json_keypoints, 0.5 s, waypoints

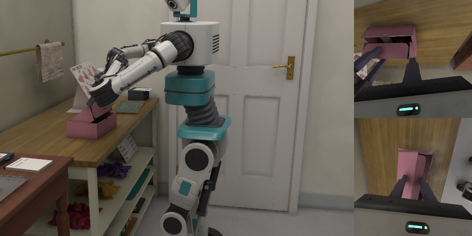R 505 -49 142, 37 0 -93, -93 -1 -37, 46. L 486 94 179, 65 -15 -74, 0 98 -19, 0. Base. Camera -331 1634 577, 25 -93 -26, -97 -26 1
{"right": {"points": [460.6, -49.7, 253.3, 535.7, -49.1, 154.1, 474.0, -49.6, 129.6]}, "left": {"points": [407.6, 111.6, 267.5, 486.1, 103.8, 176.6, 486.1, 84.2, 180.4]}, "base": [0.0, 0.0, 0.000]}

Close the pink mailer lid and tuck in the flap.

{"right": {"points": [427.0, -49.6, 216.0, 520.5, -48.8, 133.9, 465.9, -48.9, 97.8]}, "left": {"points": [462.6, 86.4, 244.5, 519.2, 60.9, 141.3, 519.3, 42.0, 148.0]}}
